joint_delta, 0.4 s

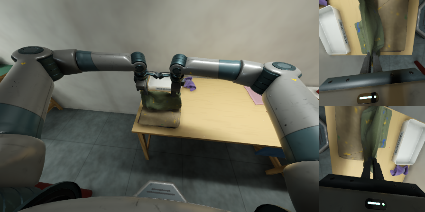R joints 89 21 -92 99 -109 85 -10, 668 -40 993, 30 -1 -95, 95 -2 30, 9. L joints 95 33 -101 104 76 -76 -17, 671 145 994, 30 0 -95, -95 2 -30, 8. Torso joints 747. Base. Head 5 48. Camera 136 7 1470, 66 6 -75, 9 -100 0

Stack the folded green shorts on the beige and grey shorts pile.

R474516470610404502606496 L470529478615376507613498 B500500500
